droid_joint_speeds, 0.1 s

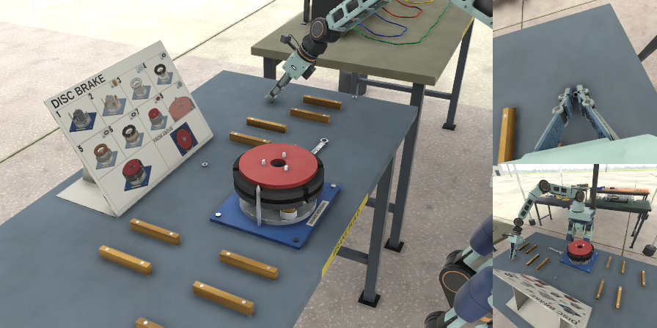R joints 33 68 19 66 2 17 -33, 769 -238 27, 58 1 -82, 3 -100 0, 12. Torso joints 395. Base. Camera 102 1173 758, 40 -74 -53, -89 -46 -3

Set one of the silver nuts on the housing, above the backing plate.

[0.00, -0.18, -0.01, 0.08, 0.01, 0.09, 0.04, 0.94, 0.000, 0.000, 0.000, 0.00]
